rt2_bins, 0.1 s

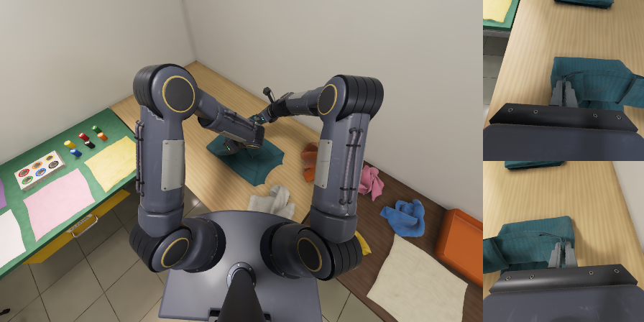R 646 -47 930, 41 49 -77, 77 -64 0, 6. L 483 88 930, 41 49 -77, 77 -64 0, 4. Base. Head 3 60. Camera 40 3 1544, 49 3 -87, 5 -100 0

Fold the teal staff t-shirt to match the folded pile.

0 124 123 122 129 127 128 237 124 123 122 129 127 128 253 128 128 128 128 128
